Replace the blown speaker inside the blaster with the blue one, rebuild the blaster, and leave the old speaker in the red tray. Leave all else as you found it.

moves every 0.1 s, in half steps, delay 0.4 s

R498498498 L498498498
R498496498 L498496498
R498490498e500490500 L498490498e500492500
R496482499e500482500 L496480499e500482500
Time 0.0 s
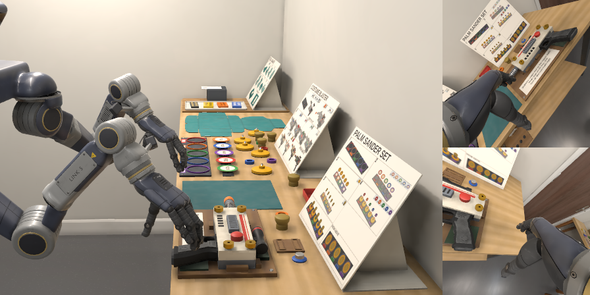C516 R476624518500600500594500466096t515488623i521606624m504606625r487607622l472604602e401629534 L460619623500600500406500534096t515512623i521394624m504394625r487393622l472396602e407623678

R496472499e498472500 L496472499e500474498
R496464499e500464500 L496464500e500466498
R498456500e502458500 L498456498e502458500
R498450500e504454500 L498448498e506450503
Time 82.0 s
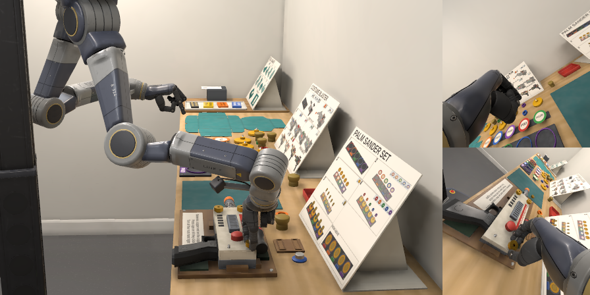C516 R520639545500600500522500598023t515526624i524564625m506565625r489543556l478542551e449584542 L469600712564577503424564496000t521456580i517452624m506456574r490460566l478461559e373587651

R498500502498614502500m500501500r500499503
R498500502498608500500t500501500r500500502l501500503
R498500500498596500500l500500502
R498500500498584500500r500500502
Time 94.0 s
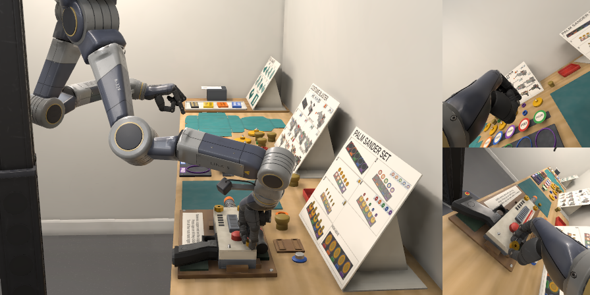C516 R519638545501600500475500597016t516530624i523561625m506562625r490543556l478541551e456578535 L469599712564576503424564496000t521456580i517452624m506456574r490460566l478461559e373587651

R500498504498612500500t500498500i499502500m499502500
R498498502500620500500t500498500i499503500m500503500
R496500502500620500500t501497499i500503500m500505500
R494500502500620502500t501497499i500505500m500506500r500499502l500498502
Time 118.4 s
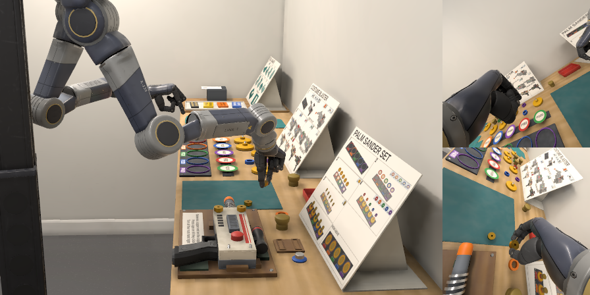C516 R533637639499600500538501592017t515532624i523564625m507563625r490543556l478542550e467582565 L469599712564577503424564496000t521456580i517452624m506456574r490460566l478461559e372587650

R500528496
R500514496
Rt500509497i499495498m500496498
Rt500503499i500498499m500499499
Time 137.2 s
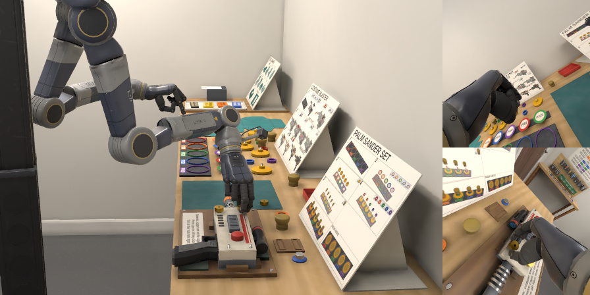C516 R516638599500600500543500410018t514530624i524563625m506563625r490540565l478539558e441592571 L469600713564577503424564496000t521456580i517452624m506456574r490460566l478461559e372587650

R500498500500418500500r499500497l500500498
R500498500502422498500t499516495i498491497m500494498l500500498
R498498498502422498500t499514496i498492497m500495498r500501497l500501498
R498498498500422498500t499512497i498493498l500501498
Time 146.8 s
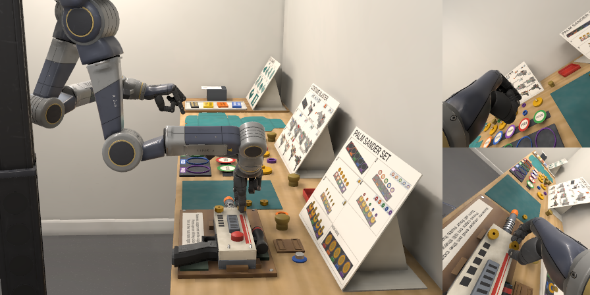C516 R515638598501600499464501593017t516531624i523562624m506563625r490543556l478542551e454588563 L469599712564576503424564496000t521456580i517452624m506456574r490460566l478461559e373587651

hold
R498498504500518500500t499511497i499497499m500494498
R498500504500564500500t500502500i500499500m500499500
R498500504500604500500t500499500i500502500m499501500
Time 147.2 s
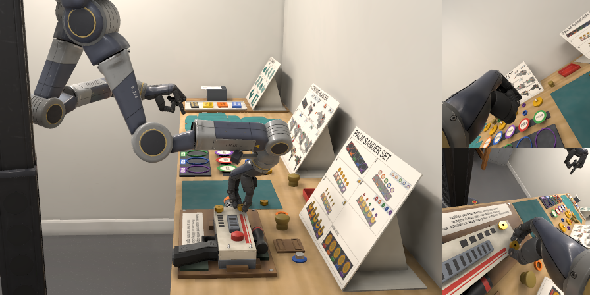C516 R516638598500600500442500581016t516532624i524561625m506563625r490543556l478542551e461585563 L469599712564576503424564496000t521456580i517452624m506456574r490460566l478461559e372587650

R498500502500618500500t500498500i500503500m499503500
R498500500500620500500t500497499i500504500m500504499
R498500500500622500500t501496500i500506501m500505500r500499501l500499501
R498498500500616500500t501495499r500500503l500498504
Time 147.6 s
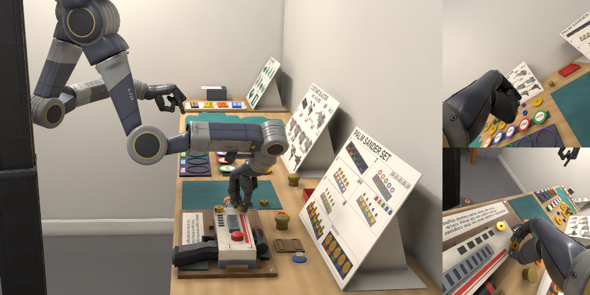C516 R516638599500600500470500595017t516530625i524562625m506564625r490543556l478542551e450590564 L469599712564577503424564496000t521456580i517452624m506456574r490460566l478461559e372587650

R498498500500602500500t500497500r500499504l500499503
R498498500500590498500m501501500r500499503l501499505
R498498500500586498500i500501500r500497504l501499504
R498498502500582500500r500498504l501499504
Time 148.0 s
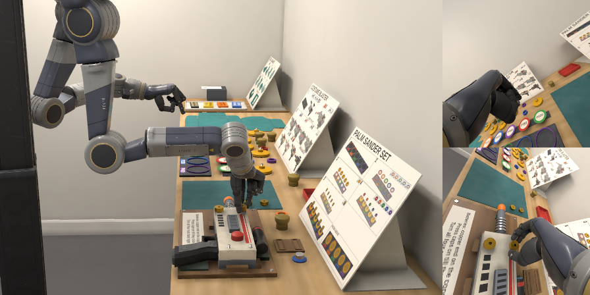C516 R515638599499600500556501583026t516526624i524567625m506568625r490542557l478541552e426593571 L469600712564577503424564496000t521456580i517452624m506456574r490460566l478461559e373587651

R498498502500578500500
R498500500500578498500r500500502l500500502
R500500500500580498500r500500502
R500498500500582500500
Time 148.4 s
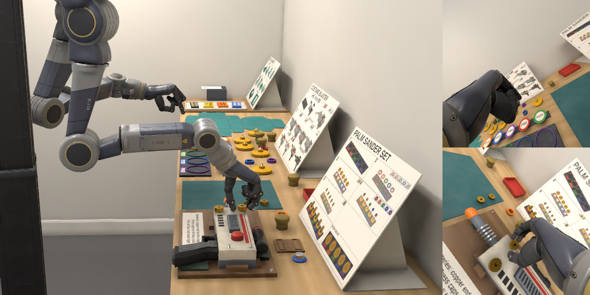C516 R515638599499600500595501530031t516524624i524569626m507570625r490540562l479539557e416593571 L469600712564576503424564496000t521456580i517452624m506456574r490460566l478461559e373587651

R500498500500588500500t499504500i500494500m500495500r500500502
R500500498500598500500
R500500498500608500500i500494500
R500498500500614502500t500504500m500496500
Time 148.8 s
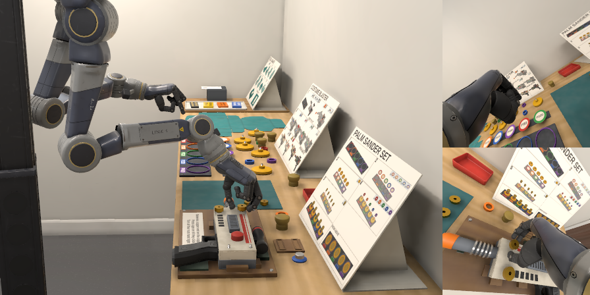C516 R515638599499600500593501464031t516524624i524570626m507570625r490540565l478539560e422593569 L469599712564576503424564496000t521456580i517452624m506456574r490460566l478461559e373587651

R498496500500580502500e590478526
R496498500500490502500t501501500i499498500m500499500
R496500498500416502500t501508498i499495498m499496498r500501498l500500498
R494498498500392502500t501515495i499491497m499493497r500500497l501500497
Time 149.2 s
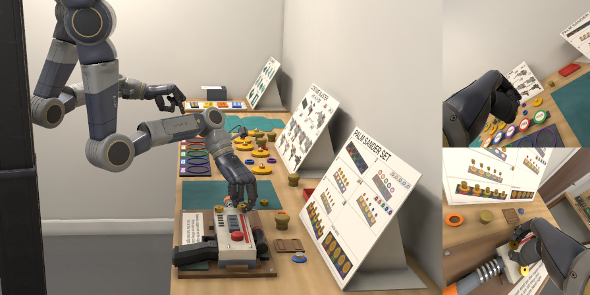C516 R516638599501600501550500413022t515528624i524564626m507565625r490540566l479539560e446591572 L469600712564577503424564496000t521456580i517452624m506456574r490460566l478461559e373587651

R494498498500392500500t500519494i499490497m499492497
R498498500500402500500t500519494i498490497m500492497r500500497l501501497
R498498500500412500500i498489497r500500497
R498498498500416498500m500491497l500500498
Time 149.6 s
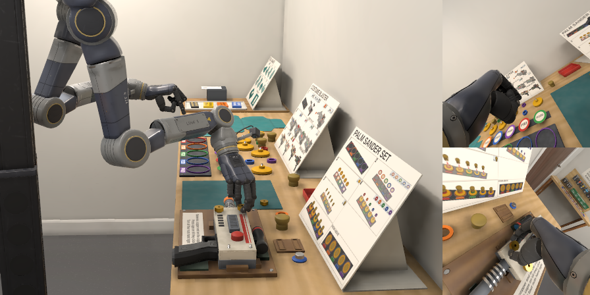C516 R516638599499600500571501430018t516529624i524562625m506563625r490540565l479539558e435593568 L469599712564576503424564496000t521456580i517452624m506456574r490460566l478461559e372586650

R498498496500418498500r500500497l500500498
R500498496500420498500
R500498496502420498500t500516495i498491497m500492497r500501497l500501498
R500498496502416498500t500515495i498492497m500493497l500501498
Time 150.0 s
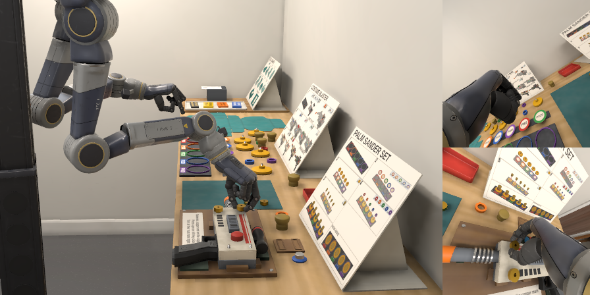C516 R515638599498600500600502491016t515531624i524561625m506563625r490540561l479540555e418592571 L469600713564577503424564496000t521456580i517452624m506456574r490460566l478461559e373587651

R500498496502414498500t499514496r500501498l500501498
R502498498502408498500t499513496i499493498m500494498r500501498
R502498498502394500500t499514496l500501499
R502496498502384500500t500516495i499493498r499501499
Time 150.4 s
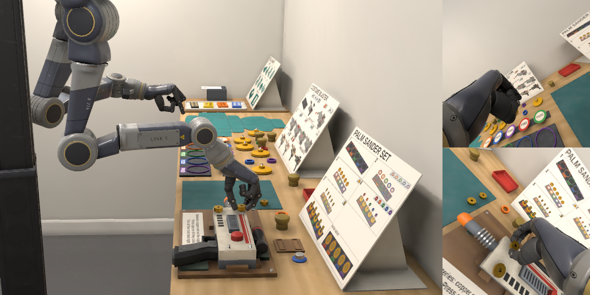C516 R515638599499600499587501550016t515530624i524561625m506562625r490541558l479541553e419593572 L469600712564576503424564496000t521456580i517452624m506456574r490460566l478461559e373587651

R502496498502380500500r499501499
R502498500502380500500t500509498i499496499m499496499r500501500
R502496500502380500500t500501500i500499500m500499500r501500500
R500496500502424500500t500499500i500501500m500501500
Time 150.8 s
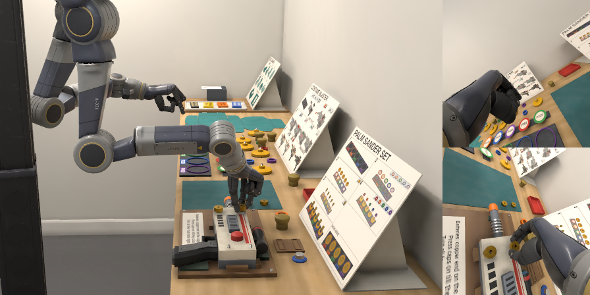C516 R515638599499600499538501592017t514530624i524560625m507563625r490541557l478541551e436593568 L469599712564576503424564496000t521456580i517452624m506456574r490460566l478461559e373587651

R500498502502518500500t500498500i500503500m500503500r500499500
R498498502502590498500t499496500i500503500m500504500
R496496500502616498500t499495500i500508500m500506500r500499502l500499501
R496496498500618500500t500496500r500499504l501497503
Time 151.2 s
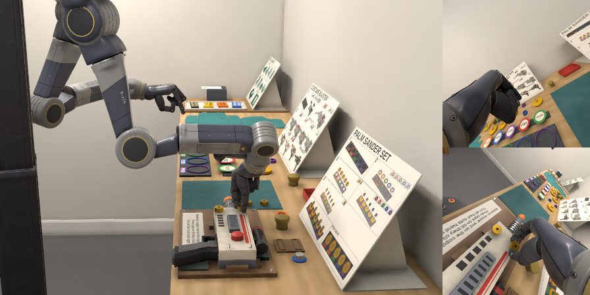C516 R516638599500600499455501589019t515529624i524561626m507563625r491542556l478542551e458587563 L469599712564577503424564496000t521456580i517452624m506456574r490460566l478461559e372586651

R500498498500618500500t500499500l500498503
R502500500500612498500r499500506l501499506
R500498502500600498500l500500504
R498498502500590498500r500500504l500500504
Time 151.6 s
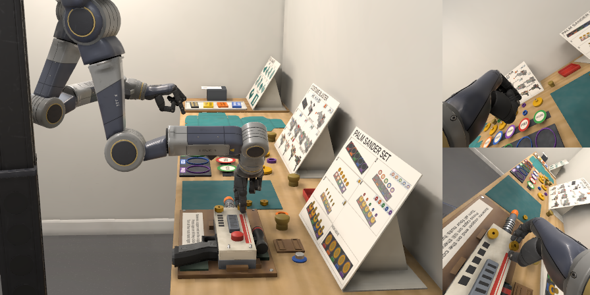C516 R515638599499600500517500598028t515524624i524567626m507568625r491541557l478541552e436593568 L469599712564576503424564496000t521456580i517452624m506456574r490460566l478461559e372586650

R498498500500582498500r500500502l500500502
R500498500498578498500r500500502
R500498502498576498500
R498500502500578500500
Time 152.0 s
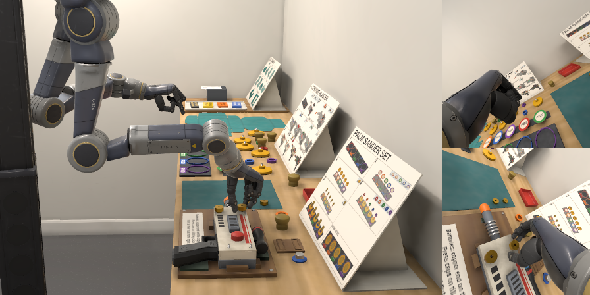C516 R515638599499600500587501549031t515524624i524570626m507570625r490540564l478539558e419593571 L469600713564577503424564496000t521456580i517452624m506456574r490460566l478461559e373587651

R498500502500580500500
R502498500500582498500t500501500i500498500m500499500
R500500498500590500500t500505500i500494500m500495500
R500500498500600500500i500494500
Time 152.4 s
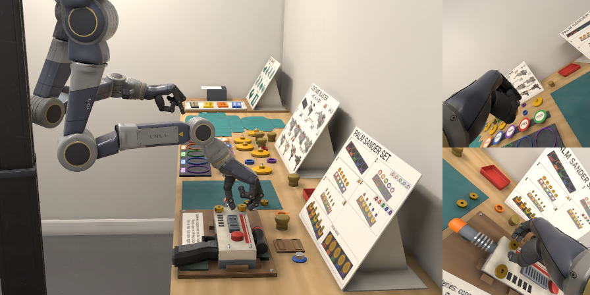C516 R515638599499600500600501500031t515524624i524570626m507570625r490540566l478539559e417592570 L469599712564576503424564496000t521456580i517452624m506456574r490460566l478461559e373587651

R500498500500608500500t500505500i500494500m500495500e626490510
R500498500500614502500t500501500i500498500m500499500
R498498498498574502500t501505499i499496499m500498499r500500499
R498498500500480502500t502512497i499494498m499495498r500500497l501500498
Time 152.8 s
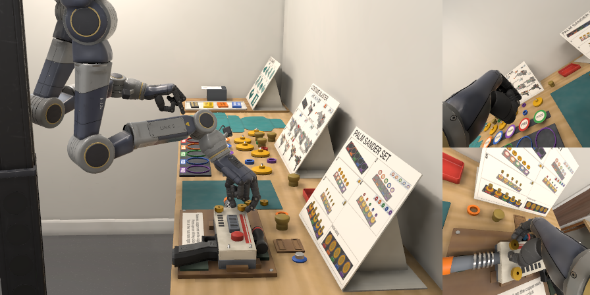C516 R516638599500600501573500431024t515527624i524566626m507566625r490540566l478539559e433593569 L469599712564576503424564496000t521456580i517452624m506456574r490460566l478461559e373587651

R496500498502410504500t502519494i498491497m499491497
R492498498500390502500m499492497r500500497l501500497
R494498498500394500500t500518494i499490497m500491497r500500497
R498498498500404498500i499490497l500500498
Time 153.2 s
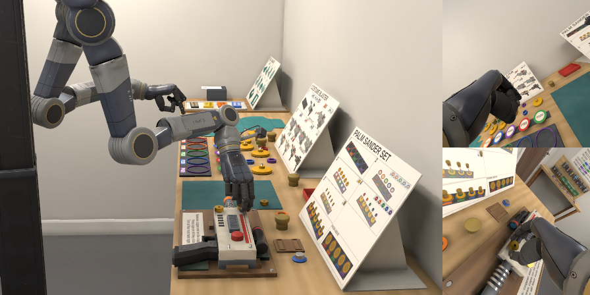C516 R516638599501600500540500408018t515530624i524562625m506564625r490540565l479539559e446591571 L469600713564577503424564496000t521456580i517452624m506456574r490460566l478461559e372587650

R500498500500412498500r500500497l500500498
R498498500500416500500t499517494l500500498
R498498498500418498500
R500498496502420498500t499516495i498492498r500501497l500501498
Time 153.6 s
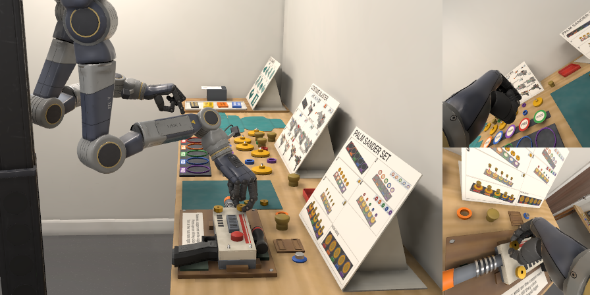C516 R515638599499600500593501462016t517532624i524561625m506563625r490540561l479539556e423593569 L468599712564576503424564496000t521456580i517452624m506456574r490460566l478461559e372587650

R500498496502420498500i499493498m500492497
R500498498500418498500t499516495l500501498
R500498498500416500500t499514496i499494498m500494498r500501499
R500498498500408500500t499512496i499495498l500501499
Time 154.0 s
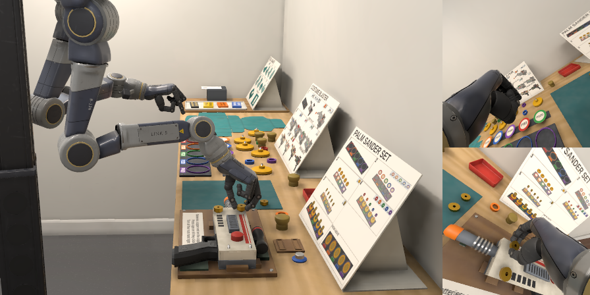C516 R515638599499600500599501516016t516531624i524560625m506563625r490540559l479540554e416593572 L469600712564577503424564496000t521456580i517452624m506456574r490460566l478461559e373587651

R500498498500394500500t499511497i499496498m499495498r500501499
R500498500502382500500t499510497i499496499r499501499
R500498500502380502500t499512497i499496499r499501499
R500498500500380502500t500516495i499495498m500494497e624468464
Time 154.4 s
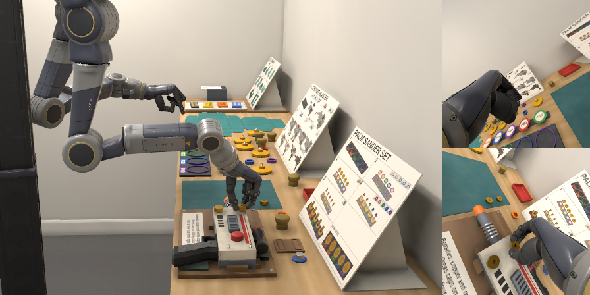C516 R515638599500600499564501577016t515531624i524560625m507563625r490542557l478541552e425593571 L469599712564576503424564496000t521456580i517452624m506456574r490460566l478461559e373587651

R500498502500380500500i499494498m500494498
R500496500500408502500t499516495i499495498
R500496500500454502500t499518495i499493498m500493498
Rt499518494m500493497
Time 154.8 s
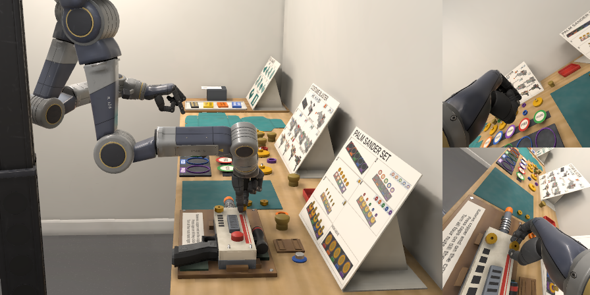C516 R515638599500600500492500600017t515530624i523560625m506562625r490542556l478542551e449590564 L469599712564576503424564496000t521456580i517452624m506456574r490460566l478461559e373587651

hold
Rt498515495
R498498502498526500500t499508498i499497499m500496499
R498500504498574500500t501500500i500501500m500500501
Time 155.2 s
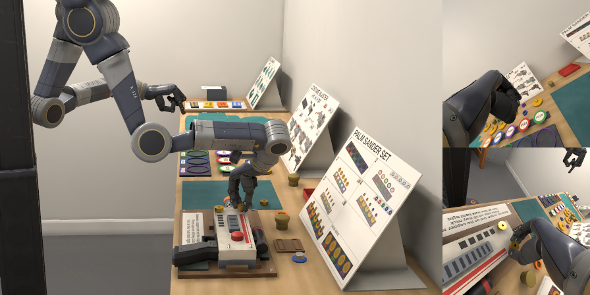C516 R516638598500600500442500581016t516531624i524561625m506563625r490543556l478542551e461585562 L469600712564577503424564496000t521456580i517452624m506456574r490460566l478461559e372587650

R498500502500608500500t501499500i500502500m500502500
R498500500500620500500t501498500i500503500m500503500
R498500500498622502500t500497500i500504500m500504499
R498498500498620502500t500495500i500507500m500505500r500499502l500499501
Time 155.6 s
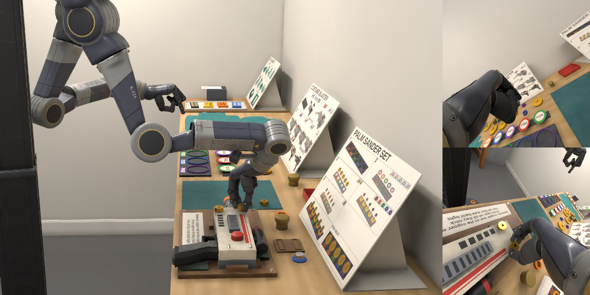C516 R516638599500600500464500593018t515530624i524561625m507563625r490543556l478542551e454588563 L469599712564577503424564496000t521456580i517452624m506456574r490460566l478461559e372587650

R498498500500612500500t500495500r501497503l500499504
R498498498500600498500t500498500r500498506l500499503
R496500500500590498500r500499504l501499505
R498500500500584498500r500500503l501499504
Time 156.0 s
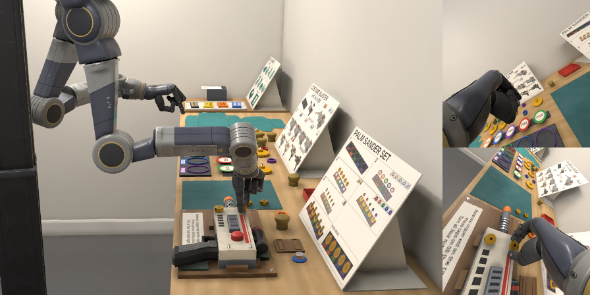C516 R516638599499600500550501586026t515526624i524566625m507567625r490542556l478541551e430593569 L469599712564576503424564496000t521456580i517452624m506456574r490460566l478461559e372587651

R498498500500580500500r500500502l500500503
R498498500500576500500t500502500m500499500r500500504l501499503
R498500502498578500500t500505500i500495500m500495500
R498500502498580500500t500505500
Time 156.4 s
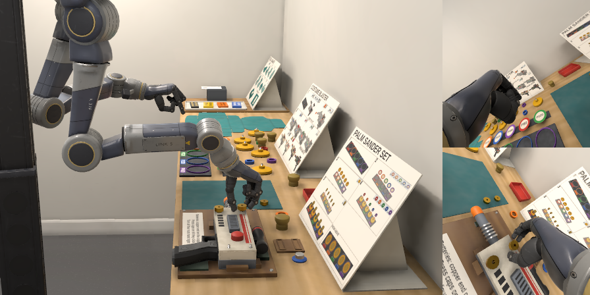C516 R515638599499600500594500534031t515524624i524570625m507570625r490540562l478540557e417592572 L469600712564577503424564496000t521456580i517452624m506456574r490460566l478461559e373587651

R500498500498582498500t500505500m500495500
R500498498500562498500t500502500m500499500
R500498498500532500500t500505499i499498500m499497499l500500499
R498500500500542502500t501511496i499495498m499494497r500501498l500500498
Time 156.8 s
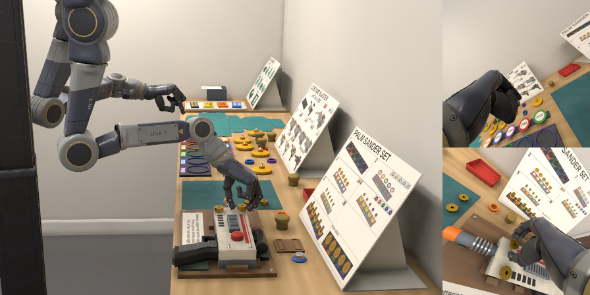C516 R515638599499600500597501476024t515528624i524566625m507566625r490540565l479539560e420593570 L469600712564576503424564496000t521456580i517452624m506456574r490460566l478461559e373587651

R498500500500578502500t502519493i498492497m499491496r500500497l501500497
R500500498500604500500t502517494e620486514
R500498498500612500500i499491498m500492497r500500497l501501497
R498496498500554500500r500500497
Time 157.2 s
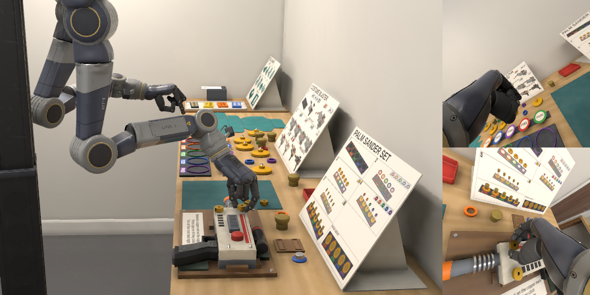C516 R515638599500600500580500440018t515531624i524564625m506564625r490540565l479539559e430593568 L469599712564576503424564496000t521456580i517452624m506456574r490460566l478461559e373587651

R498498498500460502500l500500498
R498498498502402502500r500500497l500500498
R496498498502388500500
R498498500500394498500t502517495r500501497l500501498
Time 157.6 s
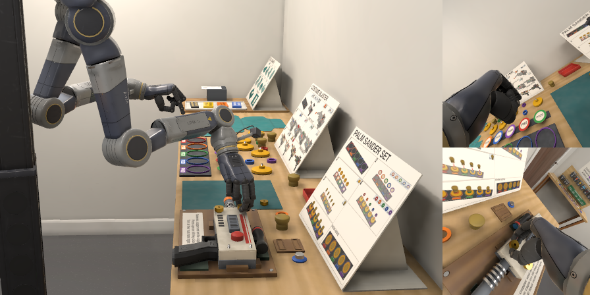C516 R516638599500600499529499404016t515532623i524563625m506563624r490540561l479539555e449590572 L469600713564577503424564496000t521456580i517452624m506456574r490460566l478461559e373587651

R500498500500406498500
R500498502500414500500
R500498502500420498500i498492497r500501499l500501499
R498498500502420498500
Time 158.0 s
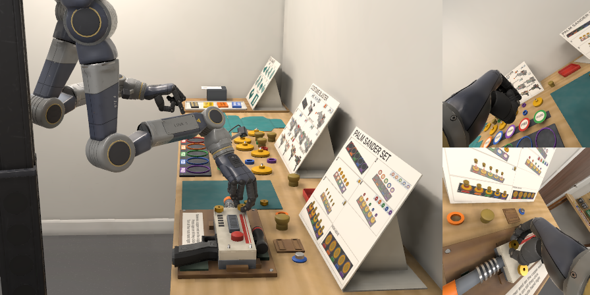C516 R515638599499600500587501451016t516532623i524563625m506562624r490540559l479540553e427593568 L468599712564576503424565496000t521456580i517452624m506456574r490460566l478461559e372587650

R498498500500420498500
R498498500500420498500r499501499l500501499
R498498500500418500500
R498498502500414500500
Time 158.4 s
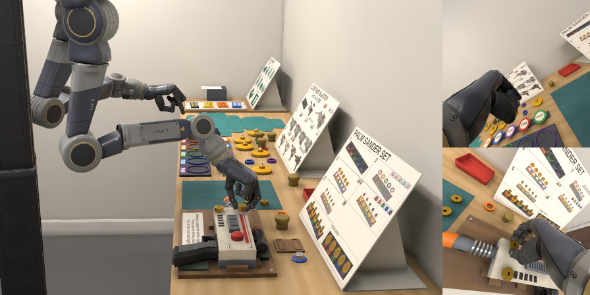C516 R515638599499600500599501511016t515532624i524563625m506562624r490541557l478541552e416592571 L469599712564576503424564496000t521456580i517452624m506456574r490460566l478461559e373587651

R498498502500404500500
R498498502502390500500
R498496502502382500500
R498496502502380500500
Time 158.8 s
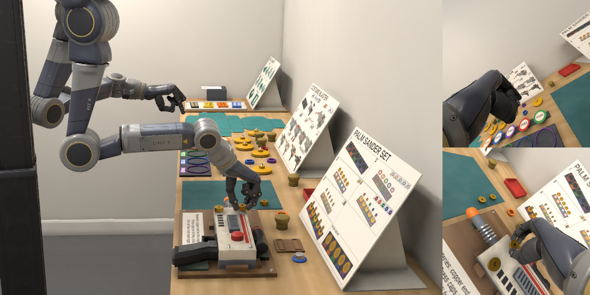C516 R516638599499600499575501567016t515532624i524563625m506562624r490542556l478542551e422593571 L469599712564576503424564496000t521456580i517452624m506456574r490460566l478461559e373587651

R498496502500380500500
R496494502500382500500
R496490502500418502500
R496488502500466502500
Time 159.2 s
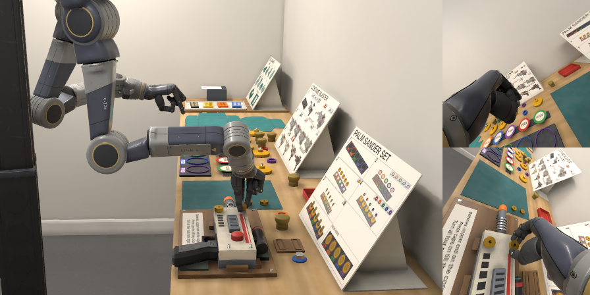C516 R516638599500600500498500600016t515532624i524563625m506562624r490542556l478542551e445591566 L469599712564577503424564496000t521456580i517452624m506456574r490460566l478461559e373587651

R496488500
R496486498
R498488498
R498494498500500500500
